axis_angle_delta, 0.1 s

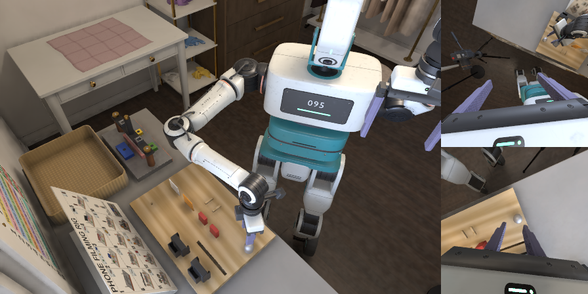R 457 -109 126, -1 -1 -100, 88 47 -1, 47. L 325 183 536, 0 0 -100, 0 -100 0, 128. Base. Camera 915 -40 1052, -63 -22 -75, -32 95 -1

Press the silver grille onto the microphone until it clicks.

right position: 0.5 0.8 -2.4; rotation: 0.38 -0.87 0.31 0.7
left position: 0.0 0.0 0.0; rotation: -0.81 0.58 0.10 0.1
